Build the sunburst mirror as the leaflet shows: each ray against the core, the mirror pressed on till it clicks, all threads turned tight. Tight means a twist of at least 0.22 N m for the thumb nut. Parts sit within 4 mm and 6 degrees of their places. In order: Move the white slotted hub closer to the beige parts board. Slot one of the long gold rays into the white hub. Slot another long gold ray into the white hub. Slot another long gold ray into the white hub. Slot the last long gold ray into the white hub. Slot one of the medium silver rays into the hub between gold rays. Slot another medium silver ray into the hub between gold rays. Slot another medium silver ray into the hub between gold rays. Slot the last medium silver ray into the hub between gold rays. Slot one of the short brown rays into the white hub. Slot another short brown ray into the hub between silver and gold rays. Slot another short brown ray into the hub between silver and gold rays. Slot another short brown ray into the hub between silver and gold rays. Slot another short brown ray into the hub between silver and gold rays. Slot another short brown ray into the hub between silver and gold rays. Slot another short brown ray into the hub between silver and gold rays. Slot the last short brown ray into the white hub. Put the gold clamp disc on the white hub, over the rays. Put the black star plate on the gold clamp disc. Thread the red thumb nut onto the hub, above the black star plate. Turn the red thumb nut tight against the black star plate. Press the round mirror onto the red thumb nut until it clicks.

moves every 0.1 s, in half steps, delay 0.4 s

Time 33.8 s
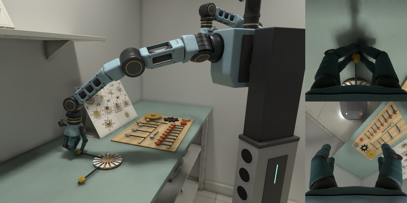C514 R568509547500600500407500464112t519434631i519566631m481566631r481434631e638473573 L413616468494600502541500591000t519508628i519496627m481484631r481516631e479517461

Lm500496500r500504500
hold
Lm500499500r500501500
hold
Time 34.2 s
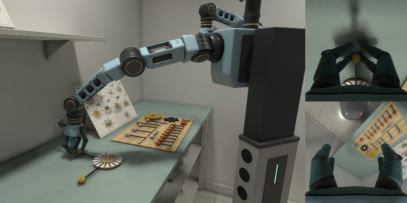C514 R568510547500600500407500464112t519434631i519566631m481566631r481434631e638473573 L413616468494600502541500591016t519517630i519485630m481482631r481518631e479516460

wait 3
L504496499
hold
hold
L504494499
L504482499
L506466501
L509444508
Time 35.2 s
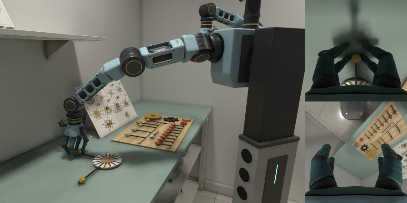C514 R568509547500600500407500464112t519434631i519566631m481566631r481434631e638473573 L413616467494600502541500591027t519521631i519478631m481478631r481522631e479516460

L517430517
L535426543502498500500
L551432573502498502500
L571450607501498504500
